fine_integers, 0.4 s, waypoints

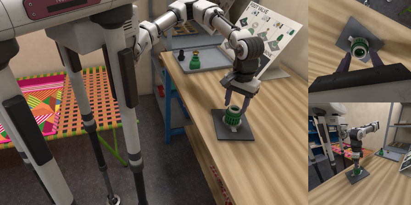R 450 -353 96, -1 0 -100, 0 100 0, 54. Base. Camera -198 -593 621, 55 56 -62, 69 -72 -4
45037,-35252,9608,42,-31337,28,5355,0,0,0

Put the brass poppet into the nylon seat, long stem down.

48710,-31031,12223,49,-31335,44,2855,-12,-8,0
